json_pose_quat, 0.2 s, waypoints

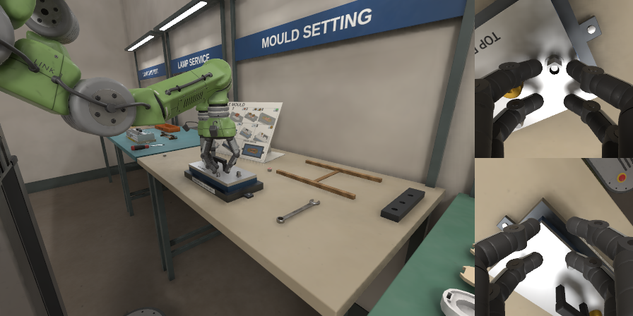R 401 -116 109, 0 0 -100, -74 67 0, 22, tips 18 -19 147, 18 19 147, -18 19 147, -18 -19 147. L 486 111 74, 0 0 -100, 49 87 0, 21, tips 19 18 146, 18 -18 146, -18 -18 146, -18 18 147. Base. Camera 62 -655 325, 57 77 -29, 80 -60 -3
{"right": {"position": [0.401, -0.116, 0.109], "rotation": [0.001, 0.408, -0.913, -0.001], "gripper": 0.022, "thumb": [0.018, -0.019, 0.147], "index": [0.018, 0.019, 0.147], "middle": [-0.018, 0.019, 0.147], "ring": [-0.018, -0.019, 0.147]}, "left": {"position": [0.486, 0.111, 0.074], "rotation": [0.000, 0.255, 0.967, 0.000], "gripper": 0.021, "thumb": [0.019, 0.018, 0.146], "index": [0.018, -0.018, 0.146], "middle": [-0.018, -0.018, 0.146], "ring": [-0.018, 0.018, 0.147]}, "base": [0.000, 0.000, 0.000]}

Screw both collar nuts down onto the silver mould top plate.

{"right": {"position": [0.410, -0.113, 0.109], "rotation": [0.000, 0.578, -0.816, 0.003], "index": [0.018, 0.020, 0.147], "middle": [-0.018, 0.019, 0.146], "ring": [-0.018, -0.019, 0.146]}, "left": {"position": [0.486, 0.110, 0.074], "thumb": [0.019, 0.019, 0.146]}}
